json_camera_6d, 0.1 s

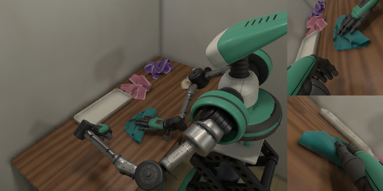R 35 215 1259, -25 63 73, -82 -54 18, 30, tips 55 104 74, 27 143 97, 4 153 102, -17 141 102, -40 123 85. L -183 225 1080, 3 77 63, -33 61 -72, 51, tips 14 -14 124, 21 -79 125, 4 -80 126, -13 -80 122, -28 -82 109. Base. Camera 1708, -4 -78 -62
{"right": {"position": [0.035, 0.215, 1.259], "rotation": [-0.507, 0.559, -0.656, -0.825, -0.535, 0.181], "gripper": 0.030, "thumb": [0.055, 0.104, 0.074], "index": [0.027, 0.143, 0.097], "middle": [0.004, 0.153, 0.102], "ring": [-0.017, 0.141, 0.102], "little": [-0.040, 0.123, 0.085]}, "left": {"position": [-0.183, 0.225, 1.080], "rotation": [0.943, 0.190, -0.272, -0.331, 0.606, -0.723], "gripper": 0.051, "thumb": [0.014, -0.014, 0.124], "index": [0.021, -0.079, 0.125], "middle": [0.004, -0.080, 0.126], "ring": [-0.013, -0.080, 0.122], "little": [-0.028, -0.082, 0.109]}, "base": [0.000, 0.000, 0.000]}

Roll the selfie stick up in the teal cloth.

{"right": {"position": [0.029, 0.213, 1.264], "rotation": [-0.508, 0.557, -0.657, -0.825, -0.533, 0.186], "gripper": 0.029, "thumb": [0.055, 0.104, 0.074], "index": [0.027, 0.143, 0.097], "middle": [0.004, 0.153, 0.102], "ring": [-0.017, 0.141, 0.101], "little": [-0.040, 0.123, 0.085]}, "left": {"position": [-0.183, 0.225, 1.081], "rotation": [0.943, 0.190, -0.273, -0.331, 0.606, -0.723], "gripper": 0.051, "thumb": [0.014, -0.013, 0.124], "index": [0.021, -0.080, 0.125], "middle": [0.004, -0.080, 0.126], "ring": [-0.013, -0.080, 0.122], "little": [-0.027, -0.082, 0.109]}, "base": [0.000, 0.000, 0.000]}
